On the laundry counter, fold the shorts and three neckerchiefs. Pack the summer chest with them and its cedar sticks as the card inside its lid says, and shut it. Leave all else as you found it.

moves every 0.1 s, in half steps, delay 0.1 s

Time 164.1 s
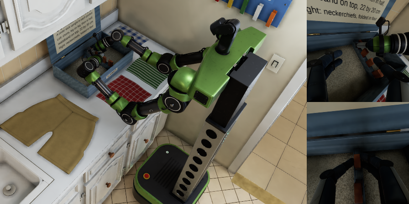C550 R458865648444574538555499583011t500484645i512513647m488513647e578839608 L465844611477552582588475541074t500546646i512455647m488455646e531854518

hold
Ri500502500
Ri500503500m500503500
Rt500497500i500505500m500505500
Rt500495500i500506500m500506500
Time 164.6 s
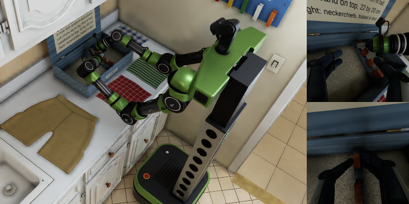C550 R458865648444574538555499583017t500482645i512517647m488516647e578839608 L465844611477552582588475541074t500546646i512455647m488455646e531854518

Rm500505500
hold
Rm500502500
R505496497
R510488495t500499501i500501500m500501500
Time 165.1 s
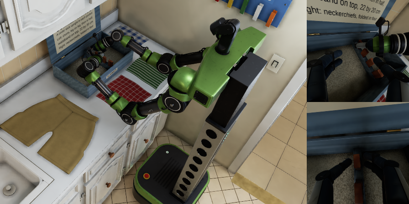C550 R458865648444574538555499583027t500477645i512522647m488522647e578839608 L465844611477552582588475541074t500546646i512455647m488455646e531854518

R515480492m500501500
R518474489t500498500i500502500m500501500
R519470487t500499500m500501500
R519470487m500501500
R518474489
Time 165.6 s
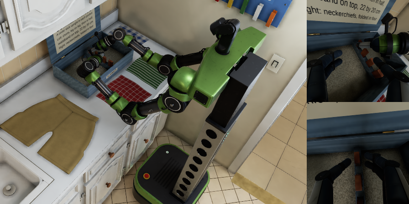C550 R462859646444574538555499583030t500475646i512524647m488523647e579841607 L465844611477552582588475541074t500546646i512455647m488455646e531854518

R514480491
R508488494
hold
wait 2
R503496500 L501498498
R503488500e500488500 L501488498e500488500
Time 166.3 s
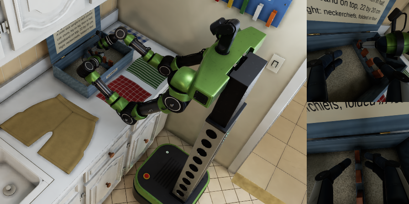C550 R463857645444574538555499583031t500475646i512524647m488524647e580842607 L465844611477552582588475541074t500546646i512455647m488455646e531854518

R503474500e500472500 L501474498e500474500
R501458498e500458500 L503458500e500458500
R501446498e499450502 L504446498e499450502
R501440498e497446500 L503442500e499448502
R503444500e499446502 L503444500e499448502
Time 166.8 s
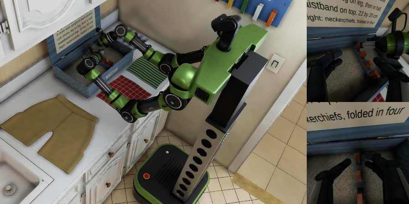C550 R463849645444574538555499583031t500475646i512524647m488524647e580834607 L465836611477552582588475541074t500546646i512455647m488455646e530845519

R503446500e499448502 L501446498e499448502
R503452500e500450500 L501450498e500450500
R503450500e500450500 L501452498e500450500
R501452498e500450500 L503452500e500450500
R501450498e500450500 L503452500e500450500
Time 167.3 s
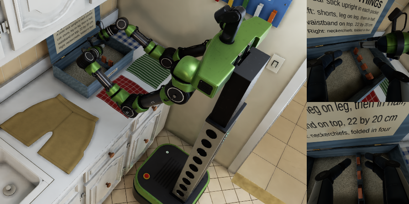C550 R463837645444574538555499583031t500475646i512524647m488524647e580822607 L465824611477552582588475541074t500546646i512455647m488455646e530834519

R501452498e500450500 L503452500e500450500
R503450500e500450500 L501450498e500450500
R503452500e500450500 L501452498e500450500
R503454500e500450500 L501452498e500450500
R501454498e500450500 L503454500e500450500
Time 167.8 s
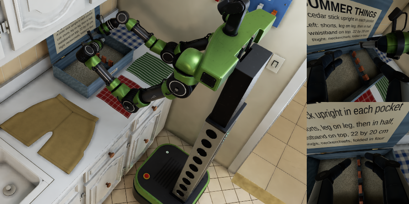C550 R463826645444574538555499583031t500475646i512524647m488524647e580811607 L465813611477552582588475541074t500546646i512455647m488455646e530823519

R501460498e501452498 L503460500e503452500
R501472498e503460500 L503472500e504460498
R503486500
hold
hold
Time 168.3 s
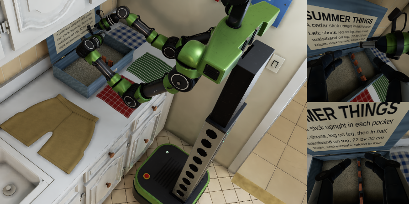C550 R463819645444574538555499583031t500475646i512524647m488524647e580804607 L465806611477552582588474541074t500546646i512455647m488455646e531816518

hold
hold
hold
R511502518507498501500 L498502493501500508500
R520506538517498502500 L491504486501498517500t500499500i500501500m500501500
R531510567530496502500 L482508479502498528500
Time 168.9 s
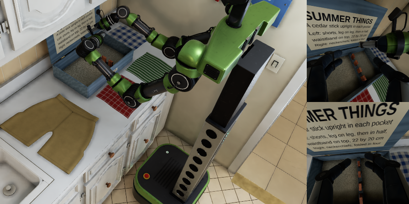C550 R464819647444573539555497584031t500475646i512524647m488524647e581805607 L464807611476552582588477541074t500546646i512455647m488455646e531817518

R541510584538492502500 L477510475502498537500t500499500
R548510590543490500500 L475512470503498542500t500496500i500503500m500504500
R550508589545488500500 L477510469500498545500t500498500m500503500
R551508579545488497500 L481510470500498545500t500496500i500504500m500504500
R549508572546486496500 L484508470497500546500t500499500i500502500m500501500
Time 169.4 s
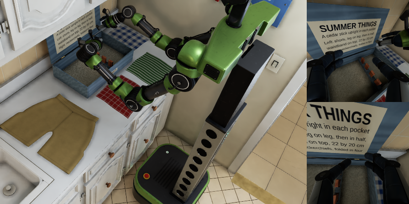C550 R473821665440558555549473583031t500475646i512524647m488524647e588810610 L459809605461541582591502542068t500543646i512458647m488458646e535820514

R548506563545486494500 L488508471497502546500t500496499i500503500m500503500
R546506554543484493500 L490508472496502544500t500499500i500501500m500501500
R544504544542482492500 L494508473496504544500t500496500i500503500m500504500
R539504537543482490500 L497508473496504544500t500499500i500501500m500501500
R537504530543480490500 L501506474493506544500i500501500
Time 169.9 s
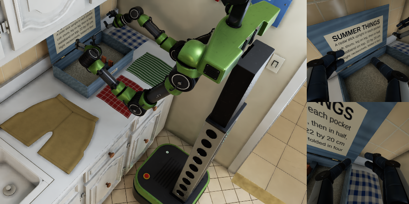C550 R482822678435541564537444574031t500475646i512524647m488524647e595815611 L456810599450528582585534540062t500540645i512461647m488461646e540823510

R536504523542480489500 L503508476493506544500t500499500m500501500
R535504515539478489500 L505506476492508543500i500501500
R532504509537478488500 L508510478492508543500m500500501
R528506501539476486500 L511508478490508542500t500496500i500503500m500503500
R525506495539476486500 L516510479490510542500t500498500i500503500
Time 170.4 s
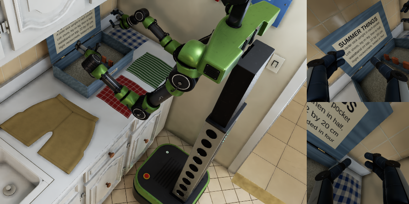C550 R489822683427527563520421558031t500475646i512524647m488524647e601819610 L456811594448515584571562533060t500538645i512461647m488462647e545826507

R522506490537474485500 L516510479487512542500t500496500i500503500m500503500
R520506486536474486500 L519512482487512542500t500499500i500503500m500502500
R518506479534474485500 L521514482486512541500t500496500i500503500m500503500
R517508475534474485500 L524516481486512541500t500499500m500502500
R514508469533472484500 L526516483484514539500t500496500i500503500m500503500
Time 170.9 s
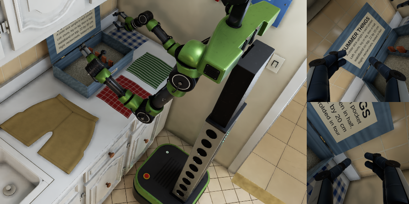C550 R493823680418520554501406535031t500475646i512524647m488524647e606822607 L460813590452508587550584520051t500534645i512465647m488466646e551829504

R513510464533470484500 L526518483484516539500t500499500i500501500m500500501
R511508460533470484500 L529520483483516538500t500500501i500501500m500501500
R511510457531470482500 L530522484483516538500t500499500
R511510454531470482500 L531522482482516535500t500499500i500502500m500502500
R511510451529468483500 L531524482482518535500i500503500m500503500
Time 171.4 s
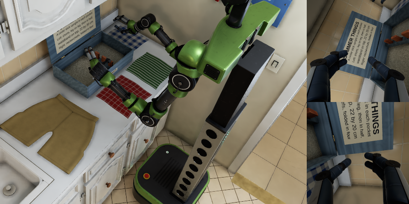C550 R496825671410519539483402509031t500475646i512524647m488524647e610825603 L466817586461506592524597504048t500533646i512467647m488467647e556831501

R511512448529468483500 L533526481480518535500t500496499
R511512445529468483500 L534528482480520535500t500498500i500503500m500503500
R512514444529468483500 L536530481478520534500t500496499i500503499m500503499
R513516442529466483500 L534530479478520534500t500499500i500502500m500503500
R515514444527466481500 L535532478477520533500t500496499i500503499m500503499
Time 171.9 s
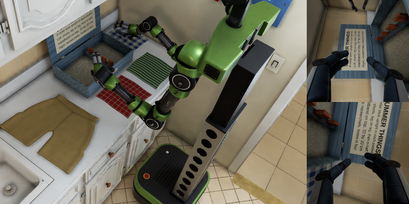C550 R498828659405525521471406482031t500475646i512524647m488524647e614827599 L473823583472511595497599487041t500529645i512471646m488471646e563832498

R516518442527466481500 L535534478477522533500t500500501i500501500m500501500
R517518441527466481500 L535536478476522530500t500497500i500502500m500502500
R519520439527466481500 L535536478476522530500t500501500i500499500m500500501
R521520439527466481500 L538536478475522529500t500501500i500500501
R523520440524466481500 L541536480475524529500
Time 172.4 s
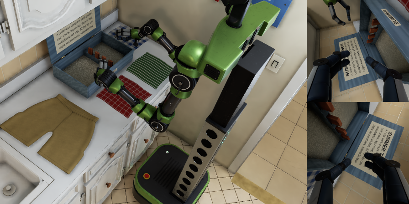C550 R501832646407536503466417455031t500475646i512524647m488524647e617829595 L481831578484524596470592473037t500527645i512472646m488473647e569833495

R526522443524466481500 L543536482475526529500
R526524443524466481500 L543536482475526526500i500501500
R526526443527464481500 L543538482475526526500
R529528443526464480500 L544538480476528524500i500501499m500501499
R532530445526464480500 L544536480476528524500t500499500
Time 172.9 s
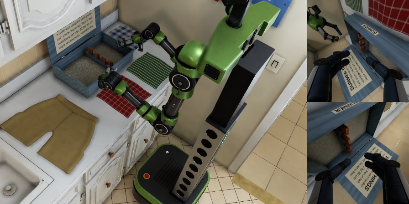C550 R506837633415551487471433432031t500475646i512524647m488524647e620830592 L490839574496540592447577464039t500528645i512473647m488472647e575833493

R533530447524466481500 L544536480475528523500t500499500i500501500
R535532448524466481500 L543534482475528523500t500496500i500503500m500503500
R535532448524464481500 L543534482475530523500t500500501i500499500m500499500
R535532448524464481500 L543534479475530523500t500500501i500500501m500500501
R535530448524464481500 L543534479473530522500t500501500i500500501
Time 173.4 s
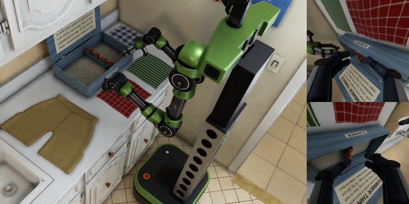C550 R514844621428566477483452414031t500475646i512524647m488524647e625832588 L499847570507557582426558466035t500526646i512474646m488474646e580834490

R535528448523464483500 L541532477474530520500i500501500m500501500
R536530449521462482500 L540530479474532520500
R536528449521462482500 L540530476474532520500
R538528451521462482500 L540528476474532520500t500499500i500501500
R539528449523462483500 L537526476476532519500
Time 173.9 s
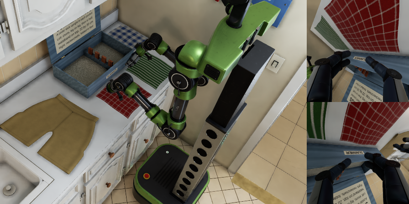C550 R522851610446579472503469405031t500475646i512524647m488524647e630833584 L508854564514574566412539475035t500527645i512475647m488475646e585833486

R541526451523462483500 L535526475476532519500
R541524451523462483500 L534524474476532519500
R539524452521462482500 L532524472476532519500t500499500i500501500
R540524455520462483500 L529522473476532519500i500501500m500501500
R540524455522462484500 L528520471476532519500m500499500
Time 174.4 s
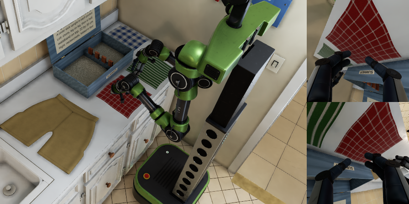C550 R531856600465590474528483405031t500475646i512524647m488524647e635833582 L516860558517587547403523492033t500526645i512476647m488475646e589832482

R541522456522462484500 L528518471476532519500m500501500
R541520456522462484500i500499500 L527516473476534519500
R541520459522462484500 L524516470476534519500
R538520459522462484500 L522514472476534519500m500499500
R540520461522460484500 L519512472476532519500m500501500
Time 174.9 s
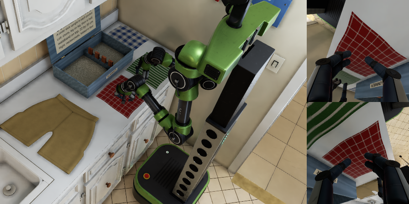C550 R540861590483597482553494415031t500475646i512523647m488524647e641834580 L521864552513596526401509514032t500525645i512476647m488475646e592831477

R539518462520460486500 L518510470474532517500m500499500
R540518463520460486500 L515508471476532516500t500496499i500503499m500503499
R537518466520462486500 L514506472477532517500t500499500i500501500m500502500
R531514471518468489500 L511504478480528514500t500497499i500503499
R524512479512474492500 L507502483484522512500t500501501i500499501m500500501
